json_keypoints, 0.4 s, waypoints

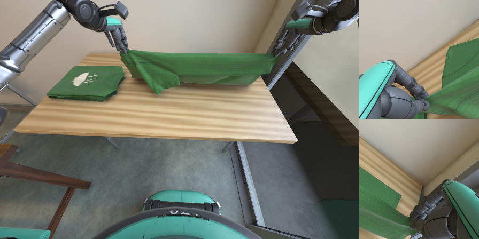R 658 -354 1029, 21 0 -98, 98 0 21, 0, tips 15 40 125, 22 53 126, 6 54 126, -13 46 122, -27 49 109. L 660 260 1030, 22 1 -98, -98 -2 -22, 0, tips 16 -38 126, 22 -52 126, 9 -52 126, -13 -47 121, -28 -49 109. Base. Head 3 46. Camera 144 4 1261, 58 4 -81, 5 -100 -1
{"right": {"points": [632.2, -353.8, 1145.9, 647.9, -354.3, 1026.5, 667.5, -354.3, 1030.7], "thumb": [15.4, 39.9, 124.9], "index": [21.6, 52.7, 126.4], "middle": [6.3, 54.3, 126.2], "ring": [-12.5, 46.5, 121.9], "little": [-27.3, 48.8, 109.0]}, "left": {"points": [634.0, 259.3, 1147.5, 650.6, 260.3, 1028.3, 670.1, 260.7, 1032.7], "thumb": [15.9, -37.7, 125.8], "index": [21.7, -52.1, 126.2], "middle": [8.8, -51.9, 126.2], "ring": [-12.6, -47.0, 121.2], "little": [-27.9, -49.3, 109.1]}, "base": [0.0, 0.0, 0.000], "head": [0.051, 0.798]}

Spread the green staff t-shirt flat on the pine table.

{"right": {"points": [604.3, -353.9, 1118.6, 622.4, -354.3, 999.5, 641.9, -354.3, 1004.2], "thumb": [21.6, 83.4, 98.4], "index": [18.2, 25.4, 112.2], "middle": [4.9, 40.3, 118.0], "ring": [-12.5, 46.4, 121.9], "little": [-27.0, 49.6, 109.5]}, "left": {"points": [606.1, 260.5, 1121.0, 624.5, 260.8, 1002.0, 644.0, 261.2, 1006.7], "thumb": [21.6, -84.9, 98.2], "index": [18.2, -25.1, 112.5], "middle": [4.6, -38.3, 118.7], "ring": [-12.6, -46.8, 121.1]}, "base": [-0.1, 0.0, 0.000]}
